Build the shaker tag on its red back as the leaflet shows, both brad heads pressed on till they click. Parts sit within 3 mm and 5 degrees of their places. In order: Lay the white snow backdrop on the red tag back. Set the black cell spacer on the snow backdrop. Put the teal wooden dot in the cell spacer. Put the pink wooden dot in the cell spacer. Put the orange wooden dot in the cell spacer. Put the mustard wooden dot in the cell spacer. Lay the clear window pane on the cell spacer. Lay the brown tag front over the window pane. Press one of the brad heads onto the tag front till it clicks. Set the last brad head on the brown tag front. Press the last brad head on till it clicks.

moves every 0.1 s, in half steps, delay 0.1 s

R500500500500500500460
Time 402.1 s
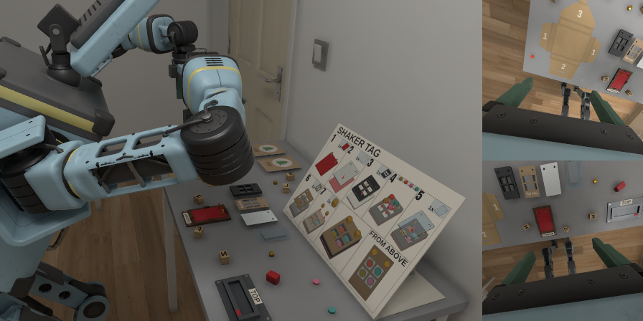C525 R478602457500600500538500408110e490559382 L454594548500600500540500408110e388553585

R507504503500500500460
R516512507500500500462
R532526515
R552540523500502500500
R566550528500504500500
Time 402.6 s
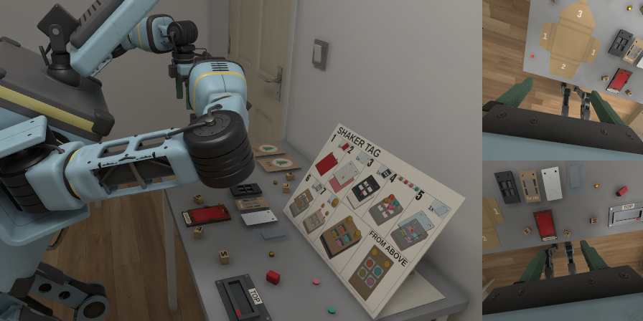C525 R483606459499600499538500408067e491561384 L454594548500600500540500408110e388553585

R572556531
R577558534502504500500e508526527
R577558534
R577558534502504498500
R577560534500504498500
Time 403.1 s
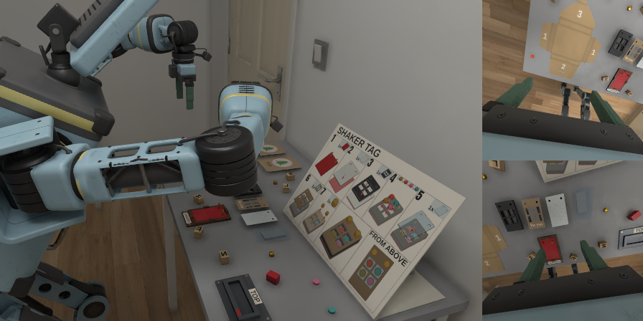C525 R503621468499600500535500406067e493569391 L454594548500600500540500408110e388553585

R573560533500504500500
R564564529502504500500
R550566522502504498500
R530564514e498526521
R514552507
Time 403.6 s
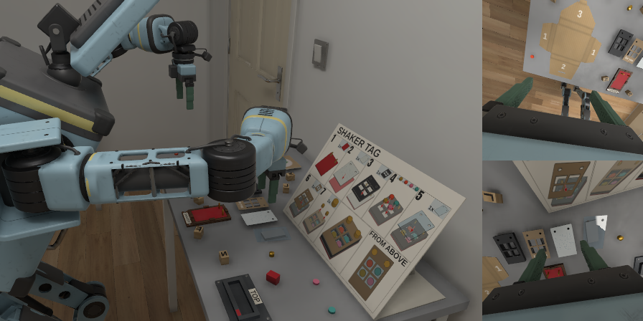C525 R520639475499600500531500405067e494579402 L454594548500600500540500408110e388553585

R504532501
R500516500
R500506500
hold
hold
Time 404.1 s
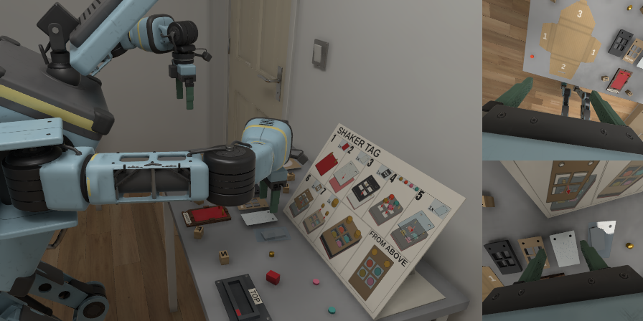C525 R521645475500600500532500405067e494582404 L454594548500600500540500408110e388552585

hold
R500506500
R500514500
R500524498
R497532497
R499532496498502500500
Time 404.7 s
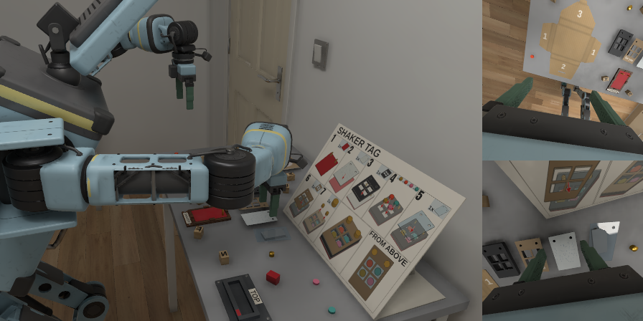C525 R520649475500600500532500405067e494584404 L454594548500600500540500408110e388552585

R500530498
R500520500
R500512500
R500506500
hold
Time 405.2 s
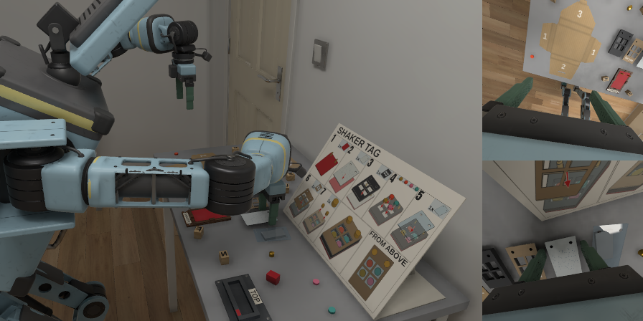C525 R520655474500600499531499405067e494588404 L454594548500600500540500408110e388552585

hold
hold
R500500500500500498487
hold
hold
hold
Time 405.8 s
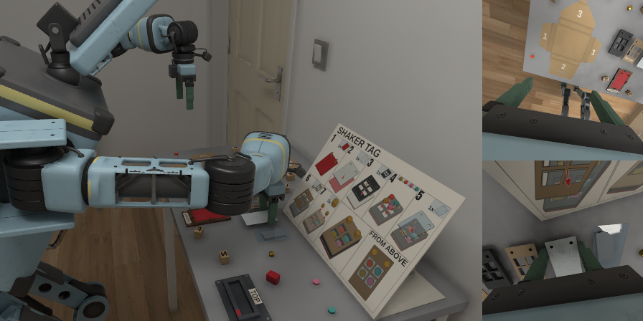C525 R520655474501600499531499405056e494588404 L454594548500600500540500408110e388552585

R500492500
R500480500500500502497
R494468501
R486460501
R474458502e502472489
R458466503500498500500e502472489
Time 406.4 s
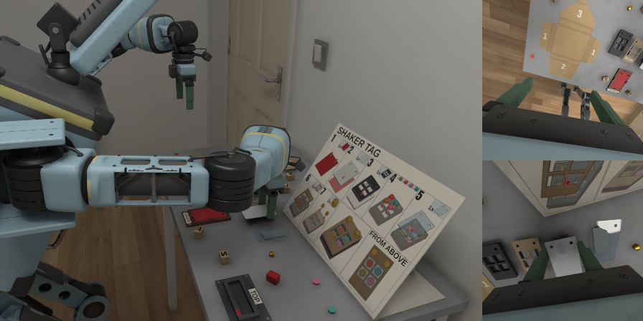C525 R519649475500600499531499405056e494585403 L454594548500600500540500408110e388552585

R442480505
R424492507
R413498507
R408500508500498502500
R413506507
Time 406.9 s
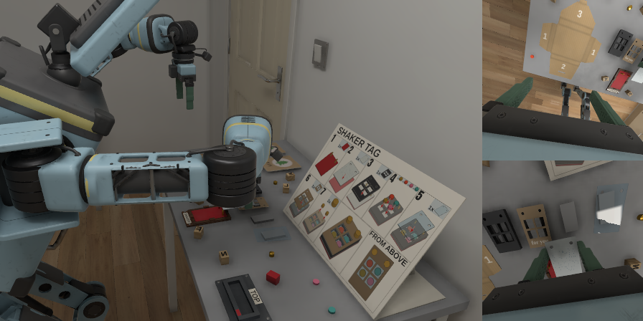C525 R501644476500600499532499405056e494581401 L454594548500600500540500408110e388553585

R429512505e500502508
R452514505e500500508
R476516503
R492514502
R498508500
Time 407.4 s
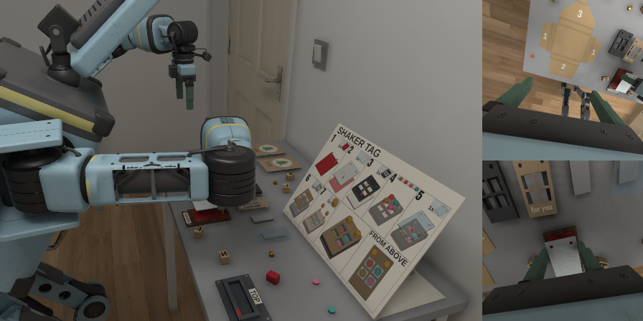C525 R485647478500600500532500405056e494582402 L454594548500600500540500408110e388553585

R500502500502500500500
hold
hold
hold
R500504502
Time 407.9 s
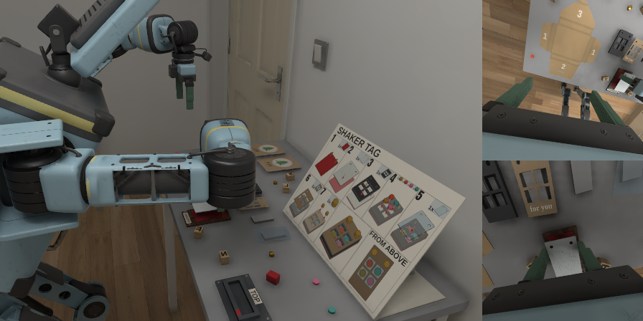C525 R485648478500600500532501405056e494583402 L454594548500600500540500408110e388553585

R500506502498500498500
R498508500
R500508500
R500510500
R500510500
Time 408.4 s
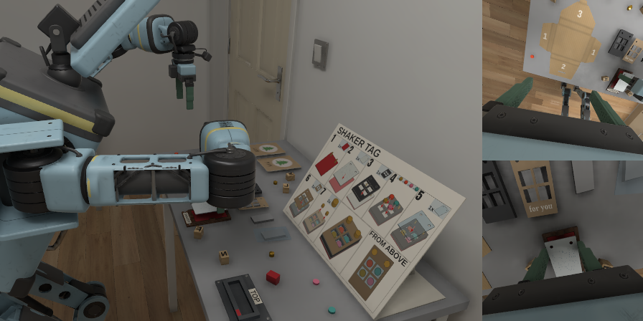C525 R485650478500600499532499405056e494584403 L454594548500600500540500408110e388553585

R500510500
R500508500
R500508500
R500510500
R500510500
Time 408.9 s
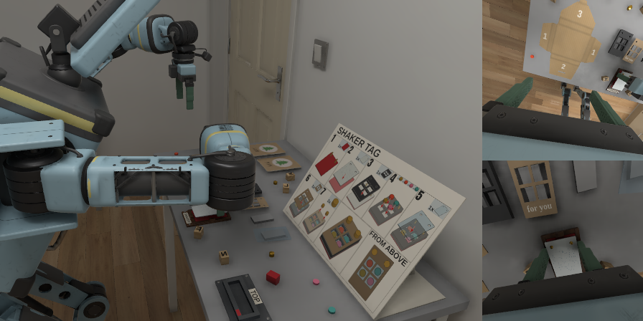C525 R485652478500600499532499405056e494585403 L454594548500600500540500408110e388553585

R502508500
R502508500
R500508500
R500500500
hold
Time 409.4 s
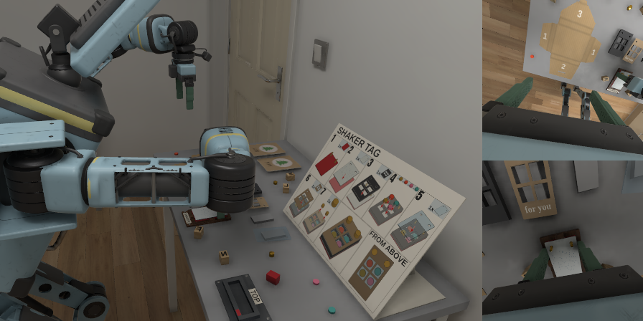C525 R485654478500600499532499405056e494586403 L454594548500600500540500408110e388553585

hold
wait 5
R498500498
R498502498
R500504500
hold
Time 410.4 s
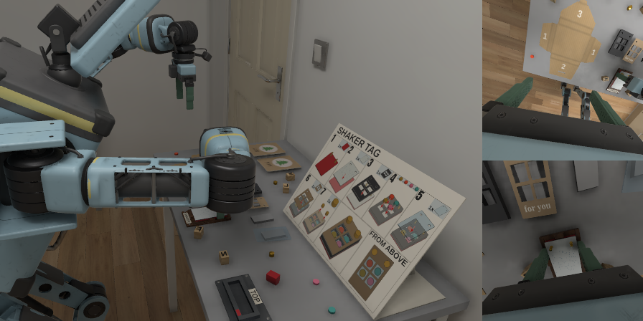C525 R485654478500600499532499405056e494586403 L454594548500600500540500408110e388553585

hold
hold
R500500500500500500510
hold
hold
hold
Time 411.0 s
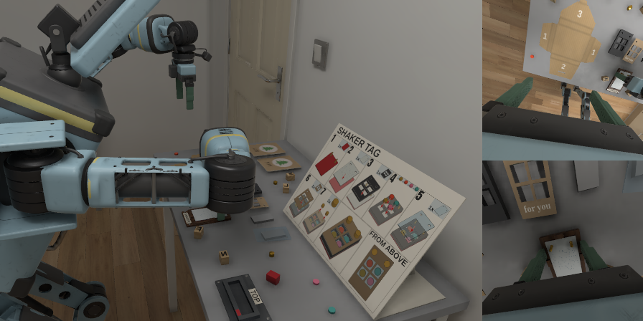C525 R485654478500600499532499405066e494586403 L454594548500600500540500408110e388553585

R500494500
R500480500
R505466505
R512456516
R523460532
R535472548500502500500
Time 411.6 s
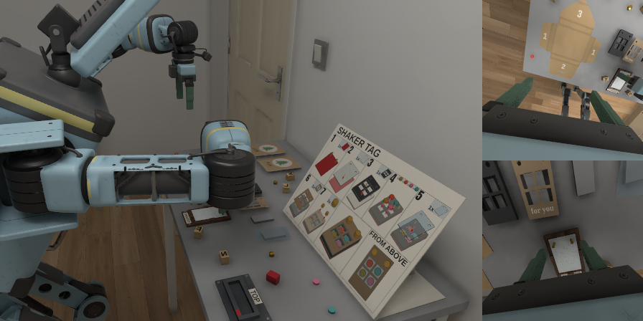C525 R486648480500600499532499405066e494583404 L454594548500600500540500408110e388553585

R547484563
R556492576502504500500e484496575
R561498579e477496583
R561498579502502500500e470506589
R555500574502502500500e465522590
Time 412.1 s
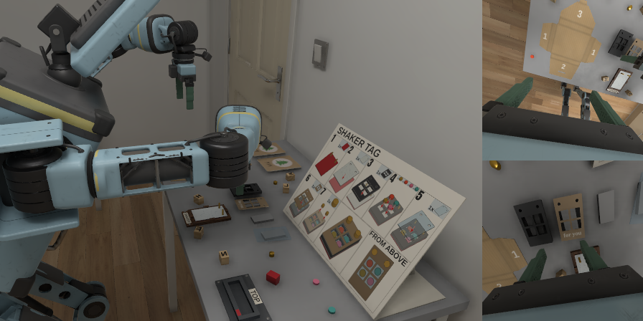C525 R500643497500600500530500405066e490582421 L454594548500600500540500408110e388553585

R549506565500502500500e457524583
R535512548
R520514526
R510512510
R505508503
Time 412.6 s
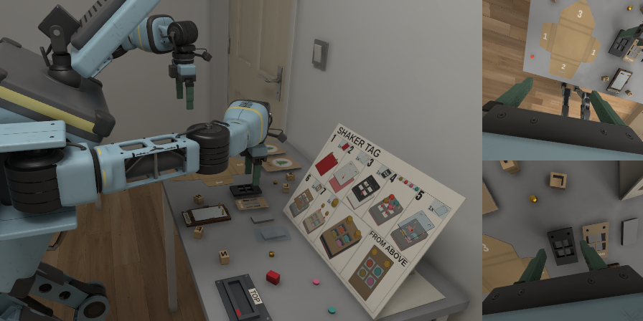C525 R511645512499600500529500404066e481586441 L454594548500600500540500408110e388553585

hold
hold
hold
R500510500
R502520500
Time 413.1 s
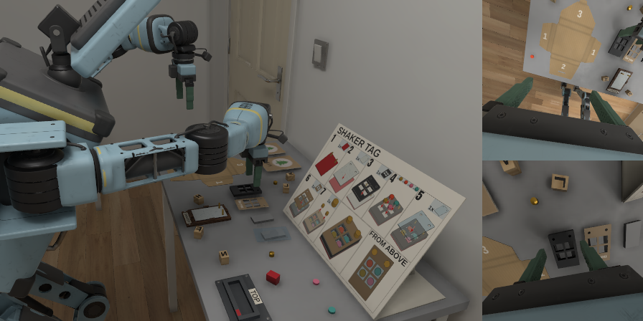C525 R511646512500600500529500404066e480587442 L454594548500600500540500408110e388553585

R502530500498500498500
R502536502498502498500
R500530502
R500518500
R500508500
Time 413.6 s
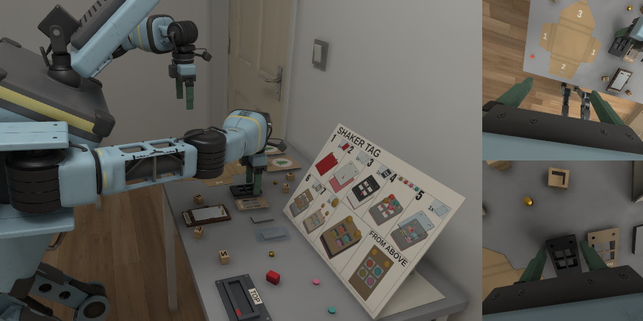C525 R511653512500600499528499404066e479591443 L454594548500600500540500408110e388553585

R500504500
hold
hold
R500500500500500500488
hold
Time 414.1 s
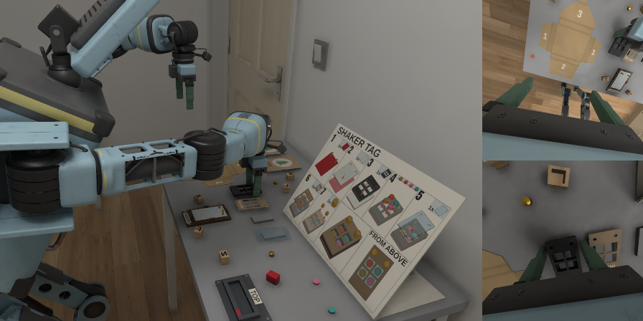C525 R511654512501600499528499404064e479591443 L454594548500600500540500408110e388553585

hold
hold
R500498500
R500486500500500500497
R497472497
R491460488
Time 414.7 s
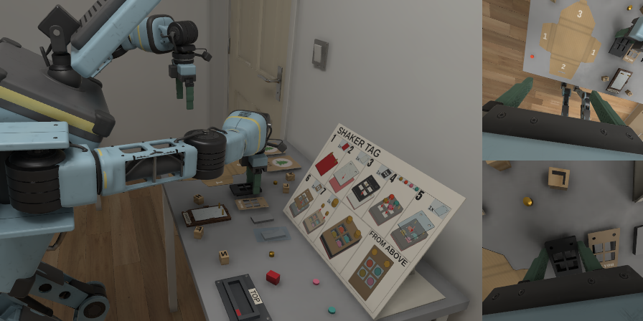C525 R511652512501600499528499404056e479591443 L454594548500600500540500408110e388553585

R483456477500498500500
R471466459e538476438
R459480444500498500500
R448490432500498500500
R440498423500496502500
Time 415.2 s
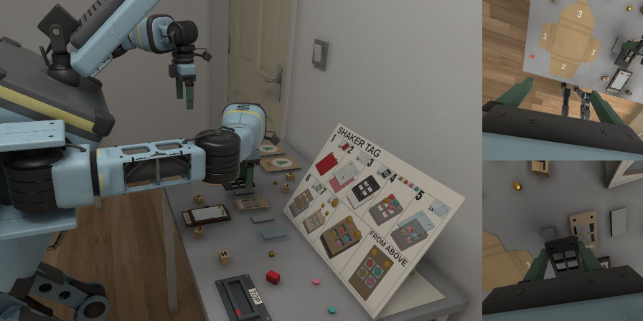C525 R504644502501600499530499404056e487585429 L454594548500600500540500408110e388553585

R439502419
R439504417498496502500e520498422
R445508428e512496436
R454512443
R472516465
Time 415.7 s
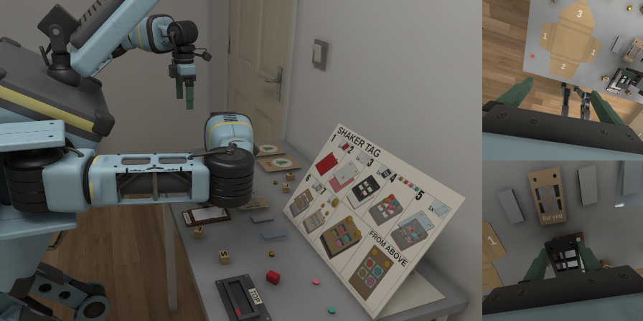C525 R488644481501600499532499405056e494585407 L454594548500600500540500408110e388553585

R486518483
R497512495
hold
R500502500
hold
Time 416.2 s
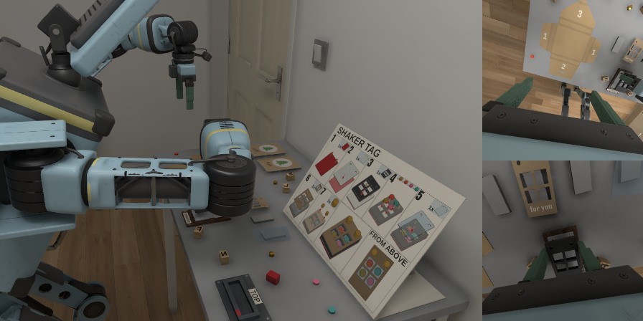C525 R485647478500600499532499405056e494587402 L454594548500600500540500408110e388553585

hold
R500502500
R500506502
R500510502
R500510500
R500510500
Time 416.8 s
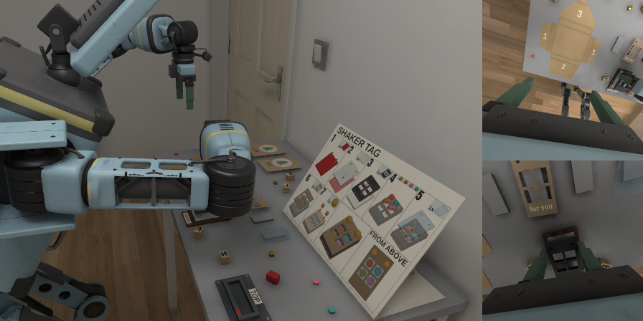C525 R485649478500600499532499405056e494588403 L454594548500600500540500408110e388553585

R500510500
R500510500
R500508500
R500508500
R500508500
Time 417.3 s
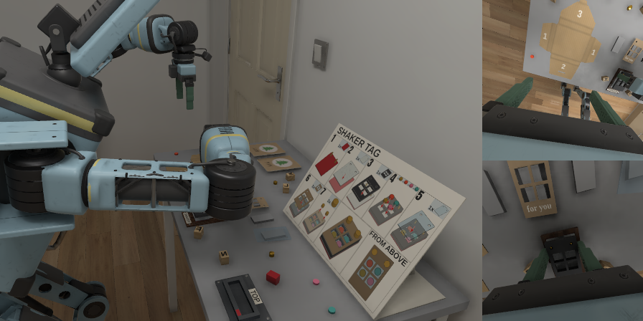C525 R485651478500600499532499405056e494589403 L454594548500600500540500408110e388553585

R500510500
R500510500
hold
hold
hold
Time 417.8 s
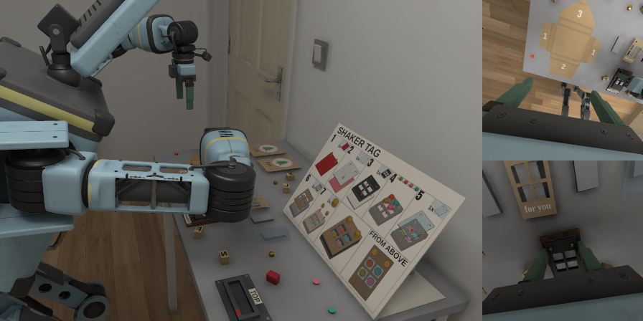C525 R485654478500600499532499405056e494591403 L454594548500600500540500408110e388553585

R500500500500500500510
hold
hold
hold
R500494500
R500480500
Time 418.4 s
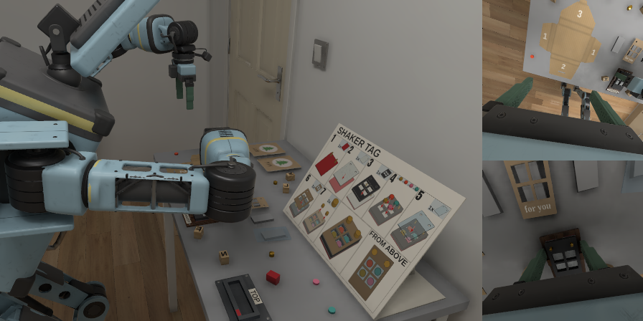C525 R485654478500600499532499405066e494591403 L454594548500600500540500408110e388553585

R508466490
R522456471
R538460449e504472444
R552478429e500480428
R562492419e496492419
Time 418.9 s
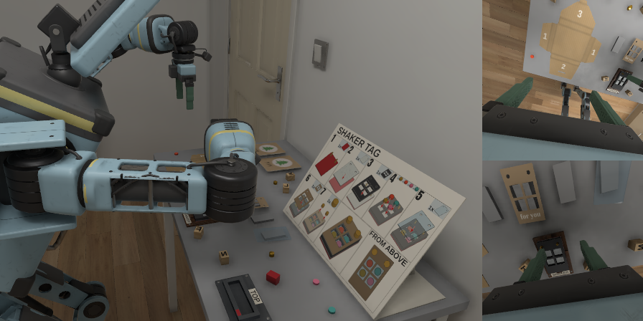C525 R491644470500600499532499405066e494586396 L454594548500600500540500408110e388553585

R563500414500500500500e492498416
R563500414e488500417
R563498414e485498425
R563500416500500500500e483496432
R563500416
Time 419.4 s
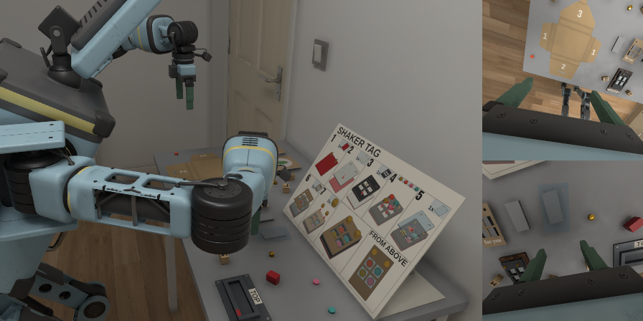C525 R508644446500600499532499405066e492585374 L454594548500600500540500408110e388553585

R563500414
R563500414
R565500416
R563500416e482496463
R563500416e480494464
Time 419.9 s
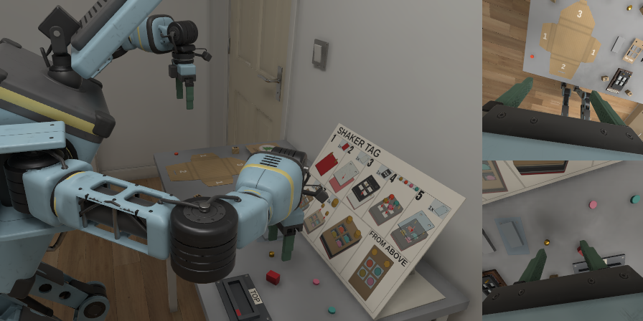C525 R525644423500600499533500405066e486585359 L454594548500600500540500408110e388553585

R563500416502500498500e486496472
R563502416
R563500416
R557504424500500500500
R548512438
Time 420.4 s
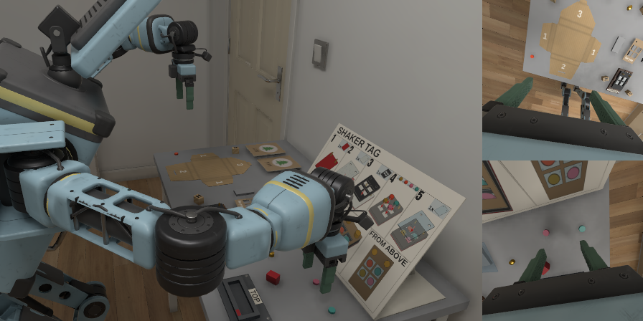C525 R542644399500600500533500405066e482585352 L454594548500600500540500408110e388553585

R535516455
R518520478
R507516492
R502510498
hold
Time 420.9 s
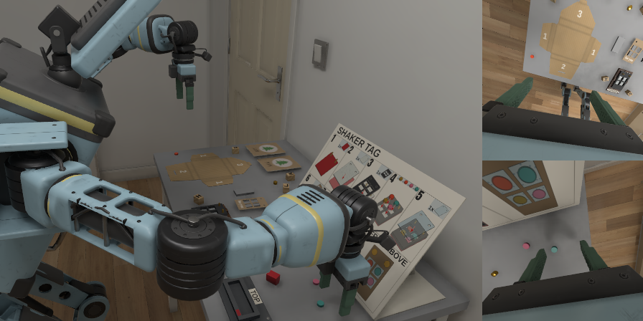C525 R549648391500600500533500406066e482587352 L454594548500600500540500408110e388553585

hold
hold
R491500506500500500462
R483500514
R470500523e491492488
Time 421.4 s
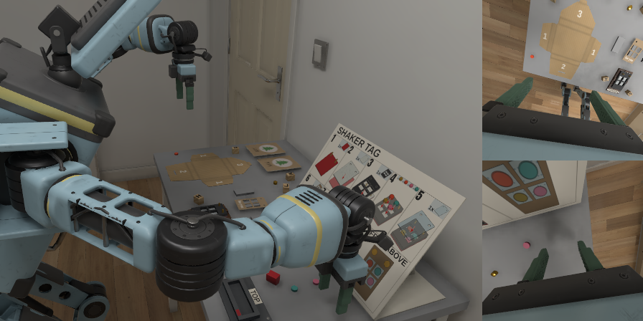C525 R547649392500600500533500406050e482587352 L454594548500600500540500408110e388553585

R458500532
R458504534
R463512529
R477524517
R492534508
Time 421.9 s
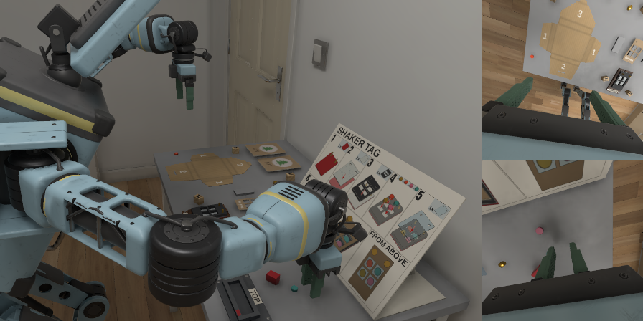C525 R537650400500600500533500406028e480586349 L454594548500600500540500408110e388553585

R498530502
R500520500
R500510500
hold
hold
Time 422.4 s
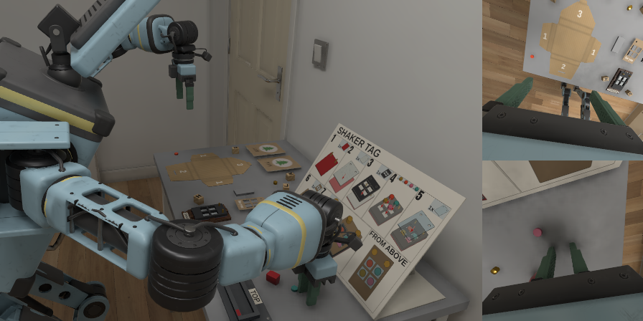C525 R537656400500600500533500406028e481589349 L454594548500600500540500408110e388553585

R500492500
R500484500
R498474502
R493468506
R482472512
R474486520
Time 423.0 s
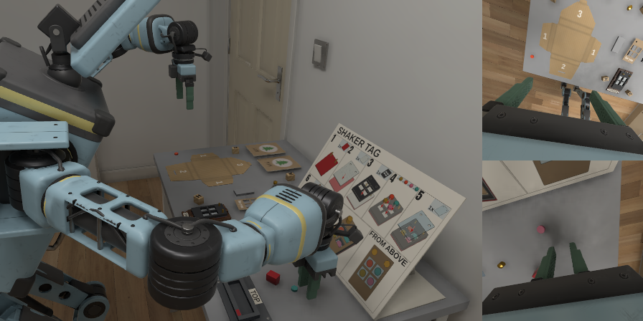C525 R536651401500600500533500406028e480587349 L454594548500600500540500408110e388553585

R474502522
R478514519e500498500
R486526511
R495530505
R498526500
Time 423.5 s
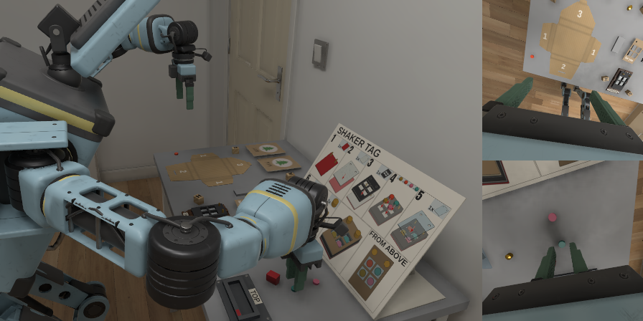C525 R530652406500600500533500406028e480587348 L454594548500600500540500408110e388553585

R500516500
hold
hold
hold
R500500500500500500472
hold
